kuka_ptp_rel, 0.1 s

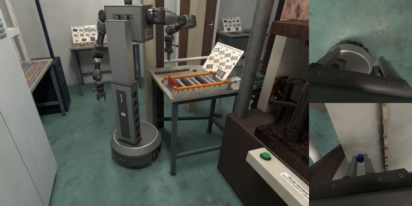R joints 80 27 -109 108 -69 -16 37, 441 -187 974, 1 1 -100, -74 -67 -1, 20. L joints 1 29 -122 44 15 -18 -145, -22 385 561, 0 0 -100, 98 18 0, 110. Torso joints 926. Base. Camera -1402 -974 1549, 78 41 -48, 45 -89 -2

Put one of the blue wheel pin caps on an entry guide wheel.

R: PTP_REL {A1 -0.13, A2 3.64, A3 -0.29, A4 2.48, A5 0.20, A6 -1.12, A7 -1.01}
R: GRIP(9.8)
L: PTP_REL {A1 -0.05, A2 -0.06, A3 0.01, A4 -0.24, A5 0.02, A6 0.20, A7 0.05}
